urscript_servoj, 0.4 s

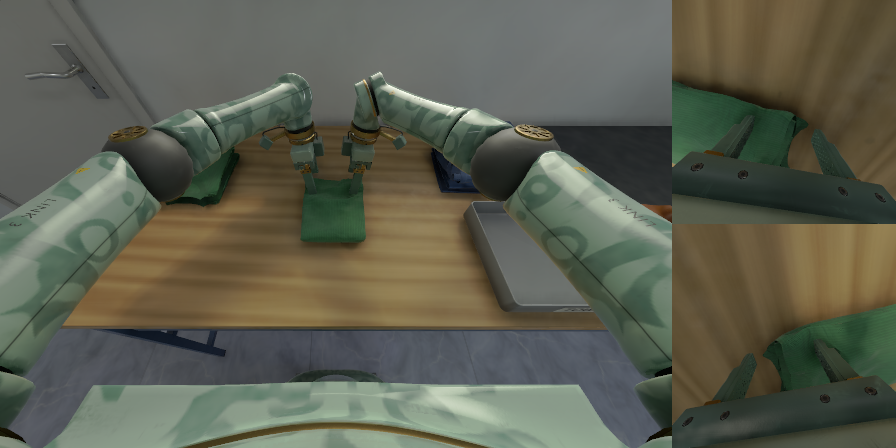R joints 90 3 -88 40 -120 100 96, 615 -47 35, -8 13 -99, -100 0 8, 80. L joints 90 5 -88 42 122 -100 -23, 617 62 32, -8 -13 -99, 100 -1 -8, 80. Torso joints 288. Base. Head 0 55. Camera 159 0 472, 57 0 -82, 0 -100 0
servoj([1.5671, 0.0457, -1.5284, 0.7004, -2.0864, 1.7424, 1.6808]) # right
rq_move(69) # right
servoj([1.5627, 0.0847, -1.5282, 0.7266, 2.1310, -1.7417, -0.4099]) # left
rq_move(71) # left
set_torso([0.288])
set_base([0.000, 0.000, 0.0000])
set_head([-0.0005, 0.9608])

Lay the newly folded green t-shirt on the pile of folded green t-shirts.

servoj([1.5439, 0.0058, -1.5437, 0.6274, -2.0915, 1.7284, 1.6573]) # right
rq_move(85) # right
servoj([1.5354, 0.0525, -1.5323, 0.6675, 2.1055, -1.7301, -0.4394]) # left
rq_move(84) # left
